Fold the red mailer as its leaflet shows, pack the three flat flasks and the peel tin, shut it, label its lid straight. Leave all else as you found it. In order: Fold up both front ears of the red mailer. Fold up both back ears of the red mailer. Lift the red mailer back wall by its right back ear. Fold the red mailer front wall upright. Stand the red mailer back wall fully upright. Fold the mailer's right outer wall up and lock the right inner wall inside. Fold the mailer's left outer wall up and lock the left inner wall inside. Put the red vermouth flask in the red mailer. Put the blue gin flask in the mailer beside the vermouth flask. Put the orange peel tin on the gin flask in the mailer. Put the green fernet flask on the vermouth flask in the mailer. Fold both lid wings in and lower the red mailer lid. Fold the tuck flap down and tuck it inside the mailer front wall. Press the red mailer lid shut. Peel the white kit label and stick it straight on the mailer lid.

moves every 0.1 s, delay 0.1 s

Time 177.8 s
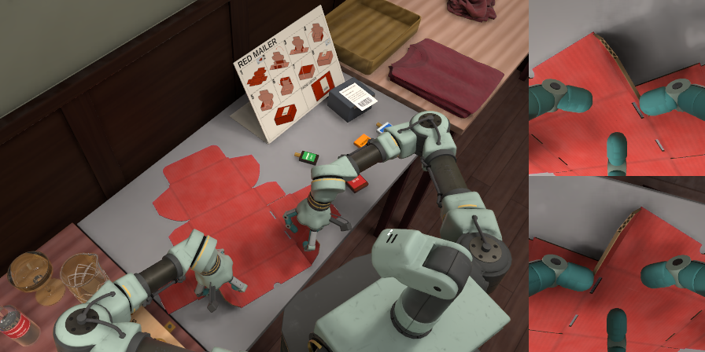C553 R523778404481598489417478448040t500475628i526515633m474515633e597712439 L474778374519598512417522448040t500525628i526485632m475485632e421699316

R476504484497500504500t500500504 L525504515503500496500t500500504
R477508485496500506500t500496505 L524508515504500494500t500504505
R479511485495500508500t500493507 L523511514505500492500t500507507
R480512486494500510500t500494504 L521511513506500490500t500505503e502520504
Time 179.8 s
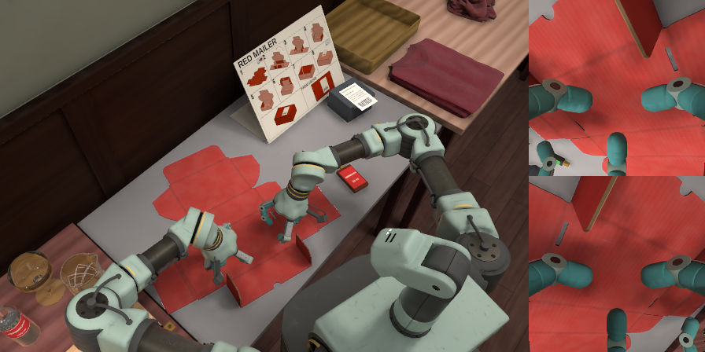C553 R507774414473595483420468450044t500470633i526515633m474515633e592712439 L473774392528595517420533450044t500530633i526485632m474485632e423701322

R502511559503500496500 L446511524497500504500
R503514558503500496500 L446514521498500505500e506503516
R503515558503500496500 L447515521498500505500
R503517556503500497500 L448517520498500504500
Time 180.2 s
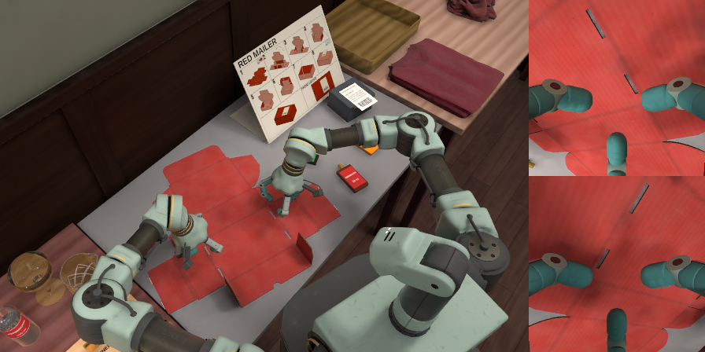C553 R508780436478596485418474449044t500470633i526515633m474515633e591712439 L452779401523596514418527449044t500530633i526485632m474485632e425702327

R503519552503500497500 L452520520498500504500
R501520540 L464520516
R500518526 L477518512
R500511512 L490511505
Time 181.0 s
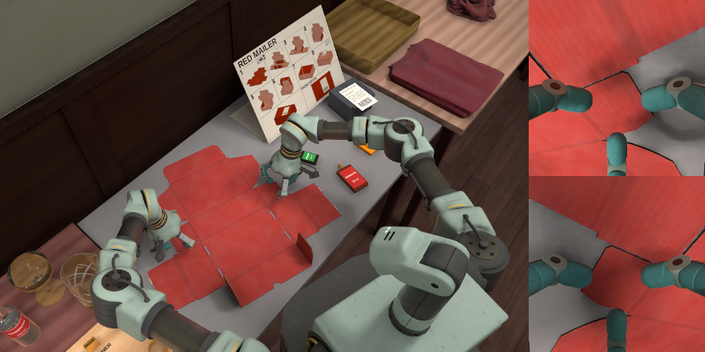C553 R509789454481597488418477448044t500470633i526515633m474515633e585715438 L436789409520597512417523449044t500530633i526485632m474485632e429708334

R500508498501501500500 L502507500
R500512498 L503512500
R500513498 L502512500
R499510498 L504510500
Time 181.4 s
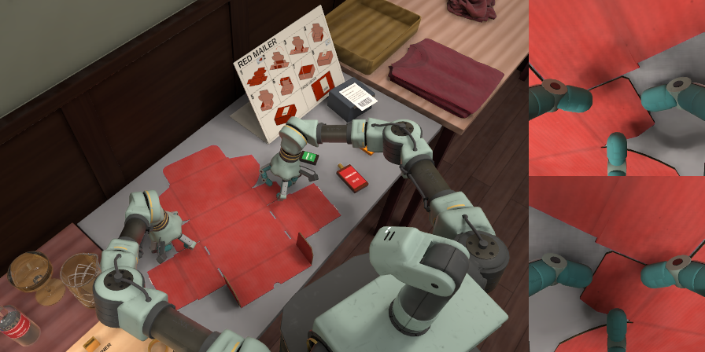C553 R508793454481597489417478449044t500470633i526515633m474515633e585718437 L437793409519597512417522449044t500530633i526485632m474485632e429710335

R497506497 L505505502
R496500496 L507500503
R495498495 L508498503
R495493495 L507493502
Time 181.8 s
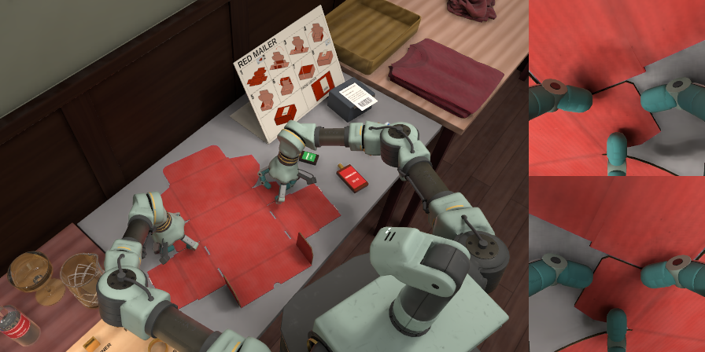C553 R507794453481598489417478449044t500469633i526515633m474515633e583719437 L438794410519598512417522448044t500531633i526485632m474485632e430711337

R496487496 L506488502500500500500
R495481495 L507481503
R493476494t500504499 L509477504t500496498
R490475491t500506498 L513474506t500495498
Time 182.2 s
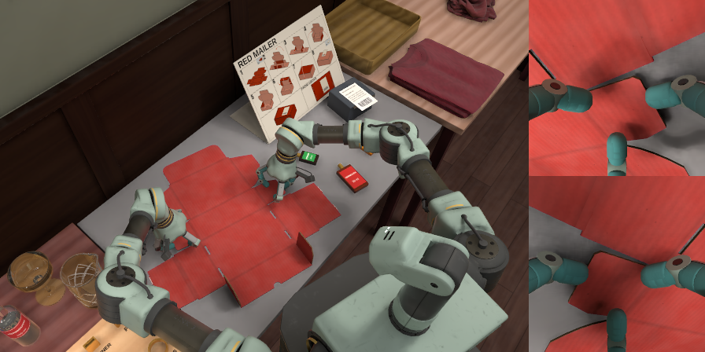C553 R506789452481598489417478449047t500465634i526515633m474515633e583716437 L440789411518598512417522448047t500535634i526485632m474485632e430708337

R486475488 L516475508t500493497
R482477486t500508497 L520477511t500492497
R479481484t500509497 L524481513t500490497
R476488482t500509498 L526488515
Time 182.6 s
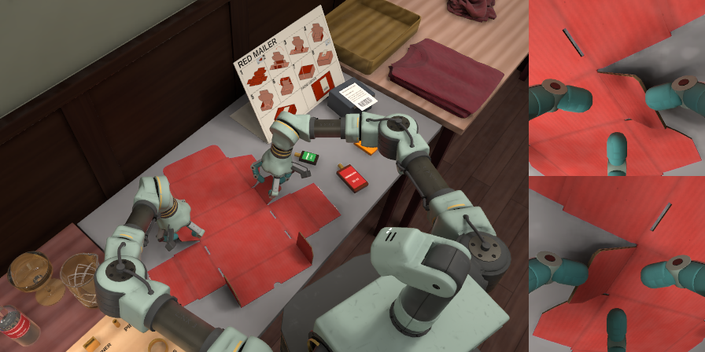C553 R500780449481598490417479449044t500469631i526515633m474515633e579710437 L445780414518598512417521448044t500531631i526485632m474485632e431703339

R476495482498499501500 L527494515501500498500t500494500
R476501482497500503500 L526501514502500497500t500498502
R477506483497500505500t500498504 L525506514503500495500t500502504
R478511484496500507500t500495505 L524511513504500493500t500505505
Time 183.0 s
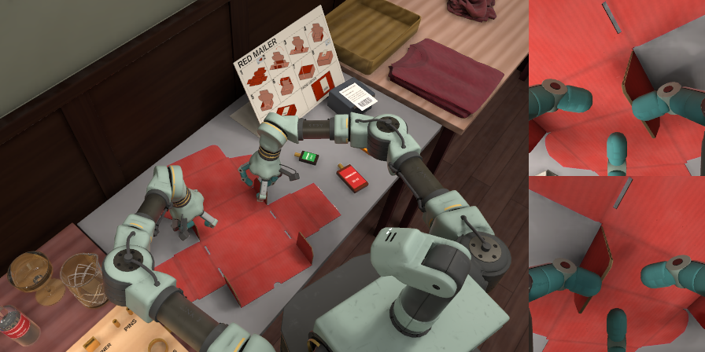C553 R491778443478597487418475449038t500478628i526515633m474515633e572711435 L454778420521597514418525449038t500521627i526485632m474485632e434703344

R480514485494500508500t500493506 L522514513505500491500t500508507
R481513486493500510500t500495503 L521513512507500490500t500505503
R483514486494500511500t500496502 L519514510507500490500t500504502
R486517489495500510500t500497501 L516517508506500491500t500503501
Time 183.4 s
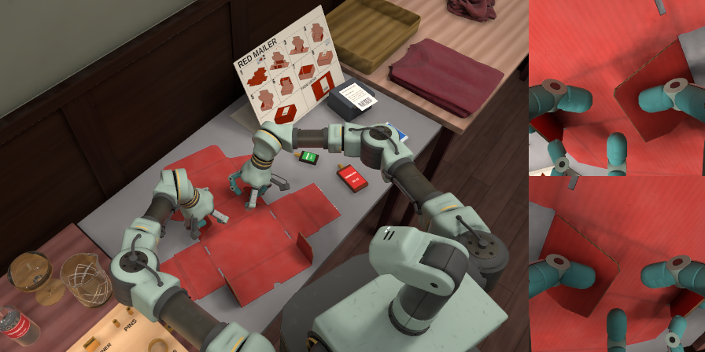C553 R483784438468593480421462451043t500471634i526515633m474515633e570719433 L462784425532593520422538451043t500529634i526485632m474485632e435711345

R489517491495500508500 L513517507505500492500
R493512495496500506500t500499500 L509513504504500495500
R497507496 L505507502502500497500
R499502498t500500499 L503502500t500501499
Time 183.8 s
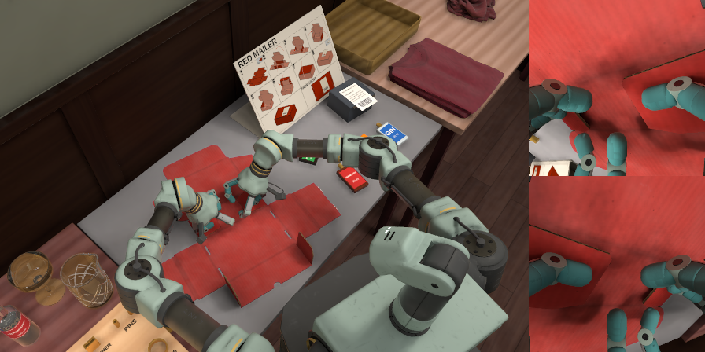C553 R479789436460589476425454453044t500469634i526515633m474515633e570725432 L465789427539589525425546453044t500531634i526485632m474485632e436717344

R501499498 L502499499t500500499
R504488498501500498500 L501488496499500502500
R508474498503500496500 L499474492498500504500t500499499
R516460498504500494500t500501500 L496460485497500506500
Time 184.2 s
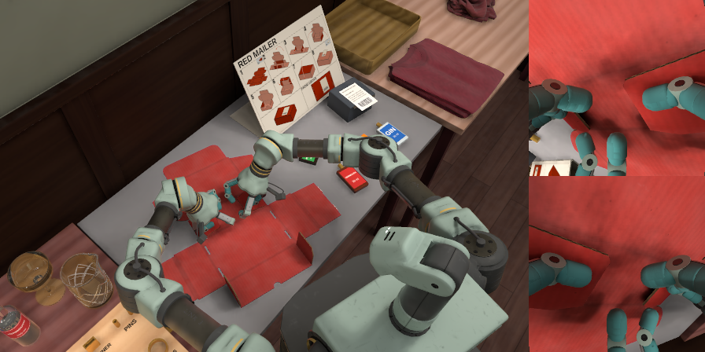C553 R480785436463590477424456453044t500469633i526515633m474515633e571722433 L465786426537590523424544452044t500531633i526485632m474485632e435714344

R525457496505500493500 L494456476496500507500t500499499
R538467492504500493500 L493467463495500507500t500499500
R549481488504500494500 L492481451495500506500
R556490485503500494500 L491490443496500506500
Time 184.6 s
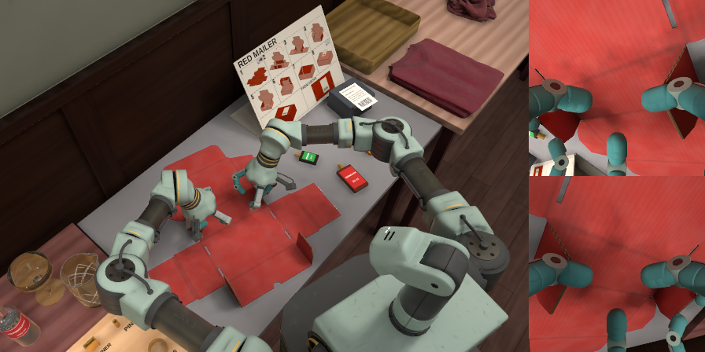C553 R496773433471594483420466450044t500470633i526515633m474515633e581712437 L461773411528594518420533450044t500530633i526485632m474485632e429702336

R557489484503500494500 L491489442496500506500e482482460
R556483484503500494500 L491483442496500506500e485478460
R554478486503500494500 L491477445496500505500
R545477489503500495500 L492477455496500504500
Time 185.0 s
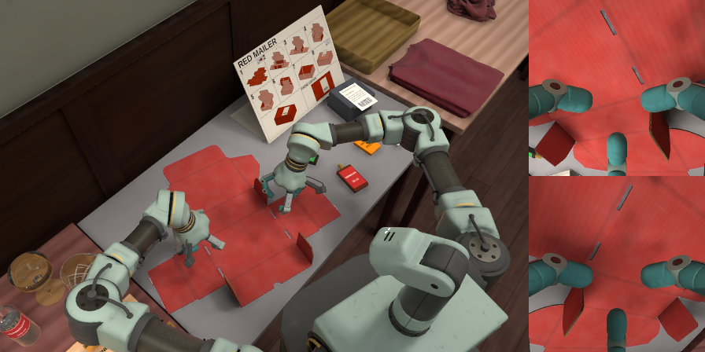C553 R514768428477596487418473449044t500470633i526515633m474515633e598706440 L458768393522596515418526449044t500530633i526485632m474485632e422694319

R534482492502500496500 L494482466497501503500
R519490495501500497500 L497490481498501502500
hold
hold
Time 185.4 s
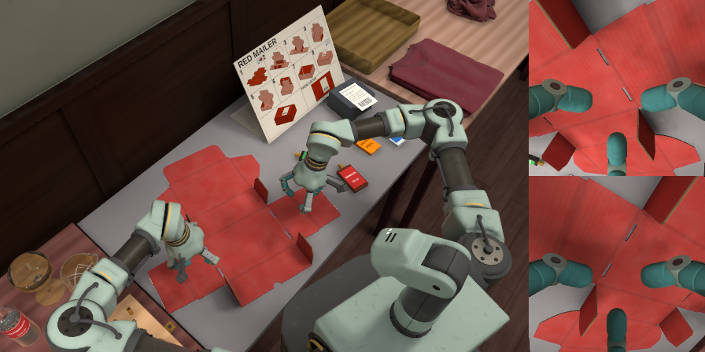C553 R523764426481597489417478449044t500470633i526515633m474515633e604702440 L456764384519597513417522449044t500530633i526485632m474485632e421691312

hold
R501498499
hold
hold
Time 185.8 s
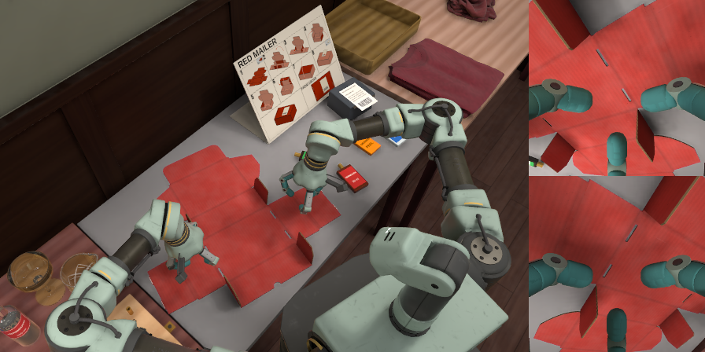C553 R523764426481598489417478449044t500470633i526515633m474515633e604702440 L456764384519597512417522449044t500530633i526485632m474485632e421691312

hold
R501498499
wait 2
R493499505501500499500t500506500i495497500m505497500 L508497506499500502500t500504503i507496507m493496507
R484499512502500497500 L517496515497500504500t500510511i510494513m489494513
R472499522504499494500t500506500 L528494527495500507500t500522513i518489512m481489512
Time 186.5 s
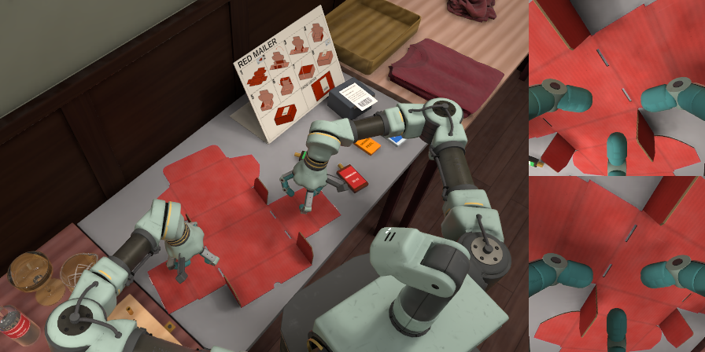C553 R521763427482598489417479449039t500473633i524514633m476514633e601701440 L457764385518598511417521449050t500532634i529483636m471484636e422690316

R464500530505499492500t500502499i497498498m503498498 L535494535494499509500i515491508m485491508
R458500534506500491500t500507496i490494494m510494494 L540494539493500510500m490494503
R458501534506500491500t500500499i497498499m503498499 L540498538494500510500
R464506529506500492500t500504497i492495496m508495496 L535510531495500508500e536499556
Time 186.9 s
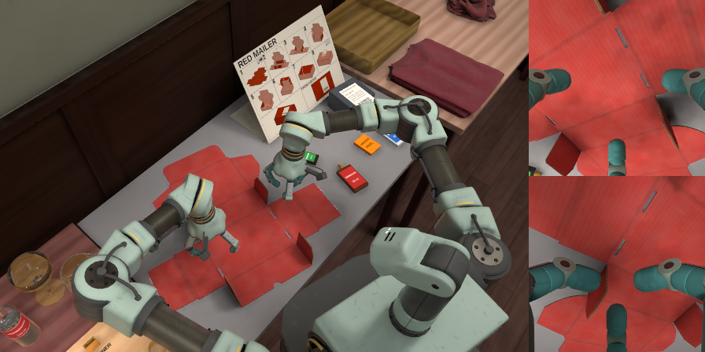C553 R508764438492600495415491447023t500479631i517510630m483509630e580697437 L469762398506600503415507447089t500552647i546473647m454474647e433685339

R471513522505500494500t500497502i504503503m496503503 L528525522497500505500t500502500e528511542
R483519513504500496500 L517541512
R492521505 L509548506500500501500
R498514501 L504544501
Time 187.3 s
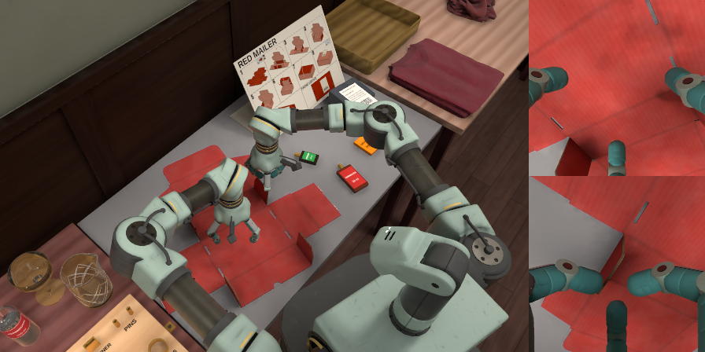C553 R498771447500600500415500447028t500477632i519511632m481511632e567700433 L479775406500600499415500447092t500554647i546473647m453473647e441692351

L502532499
L501518499
hold
L501500499
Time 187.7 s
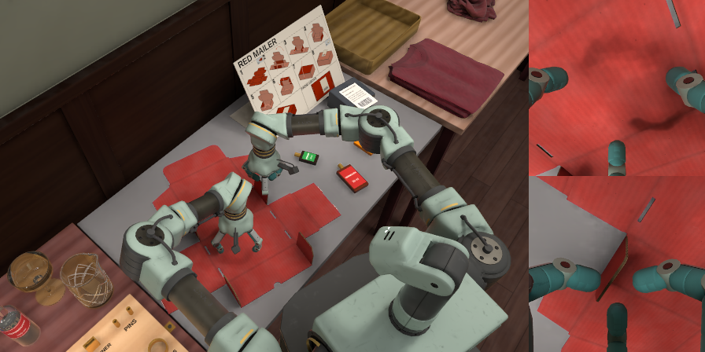C553 R498772447500600500415500447030t500477632i519512632m481512632e567701433 L479784406500600499415499447092t500554647i546473647m453473647e442698353

R501499499
hold
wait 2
R502503499 L500503499
R503509500 L500508499
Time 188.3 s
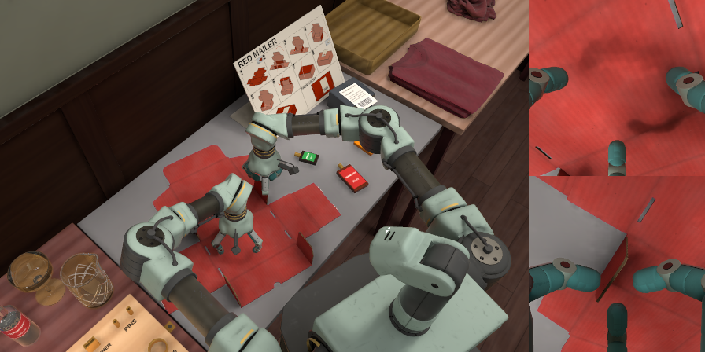C553 R498773447500600500415500447030t500477632i519512632m481512632e567701433 L479785406500600500415500447092t500554647i546473647m453473647e442698353

R503517500 L500515499
R503521501 L501518499501500500500
R503519501500501500500 L501517499
R503514500 L500513499
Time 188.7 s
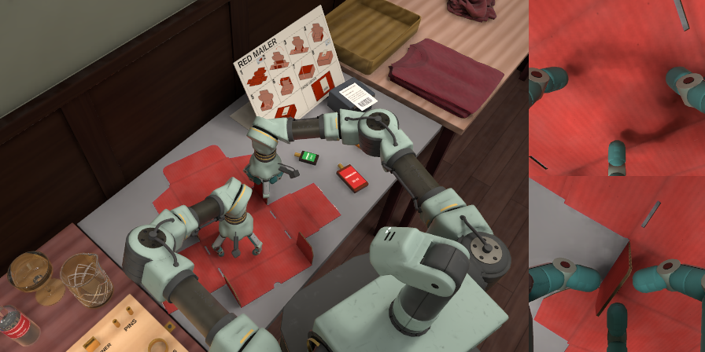C553 R499779447500600500415500447030t500477632i519512632m481512632e567706433 L479790406500600500415500447092t500554647i546473647m453473647e442703353

R502507499 L500509499
L500510498m499499500
L500511498
hold
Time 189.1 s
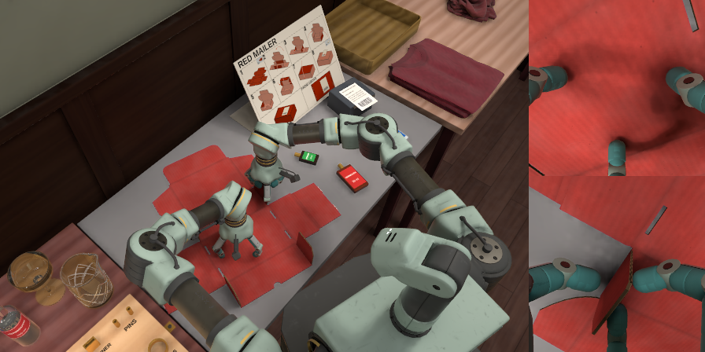C553 R499782447500600500415500448030t500477632i519512632m481512632e567707433 L479791406501600501415501447092t500554647i548473646m454474646e442704353

Lm498499500
hold
Li498499501m498498500
Lt500499500m498498501
hold
R500499500 L500510498m497498501
R499500501 Li498499502
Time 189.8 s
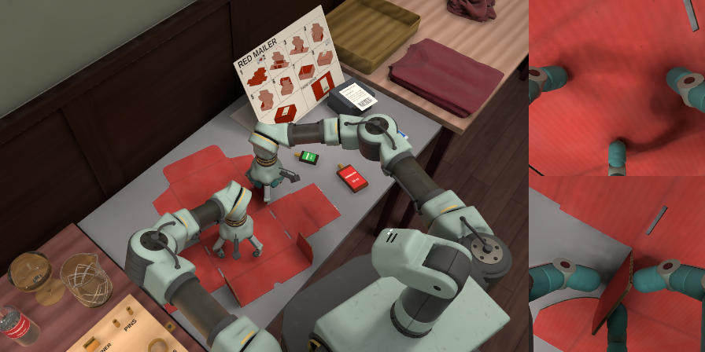C553 R499782447500600500415500448030t500477632i519512632m481512632e567707433 L479791406501600501415501447092t500554646i548473646m454474646e442704353

hold
Li497498502m497497501
Lt500499501
hold
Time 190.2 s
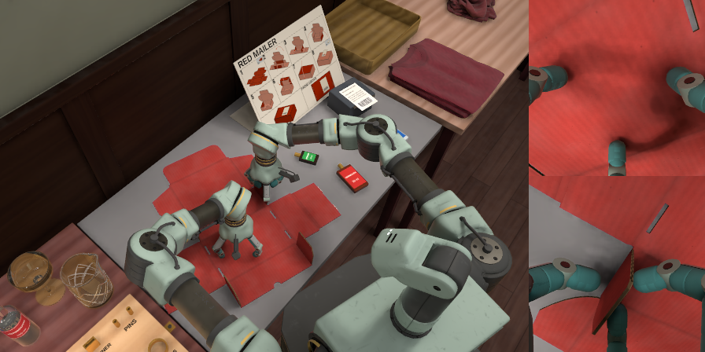C553 R499782448500600500415500448030t500477632i519512632m481512632e566707433 L479791406501600500415501447092t500554647i547473646m454474646e442704353

Lm496497502
Rt500506500i496497500m504498500 Lm496497501
Lt500499500
Rm504497500
Rt500504500i496498500m504497500 Li497498501m495496501
Rt500503500i496498500m504497500
